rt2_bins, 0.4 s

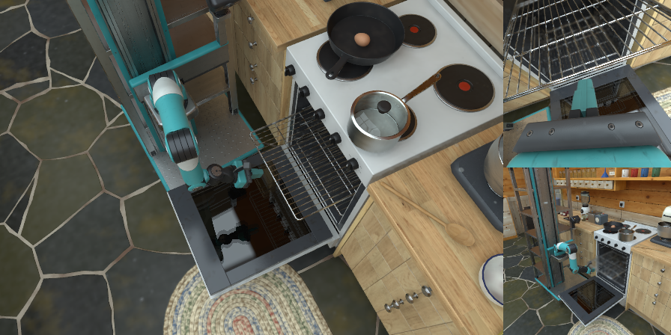R 621 65 569, 28 87 -41, 95 -30 0, 0. Camera 1196 -268 1989, -39 20 -90, 51 86 -3

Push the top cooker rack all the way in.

0 129 145 128 128 128 128 255
